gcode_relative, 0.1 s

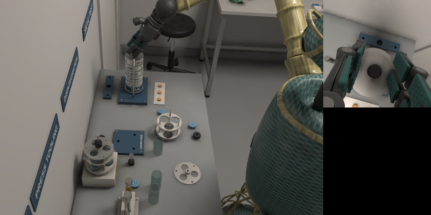R 796 -147 1043, 48 25 -84, 45 -89 0, 44. Camera 187 951 1868, 28 -68 -68, -90 -44 7

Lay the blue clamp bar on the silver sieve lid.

G91 G1 X-2.1 Y-1.9 Z10.0
